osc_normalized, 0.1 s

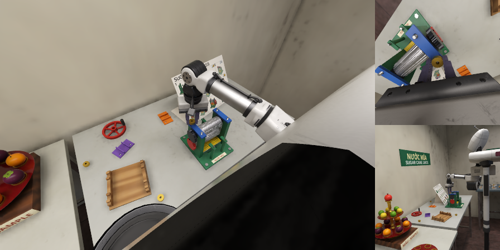R 575 -300 207, 1 0 -100, 45 89 0, 26. Base. Head -34 49. Camera 234 -44 664, 55 -37 -75, -56 -83 0

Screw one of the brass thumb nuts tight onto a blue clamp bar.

[0.000, 0.000, 0.000, 0.000, -0.001, -0.343, 1.00, 0.000, 0.000, 0.000, 0.000, 0.000]
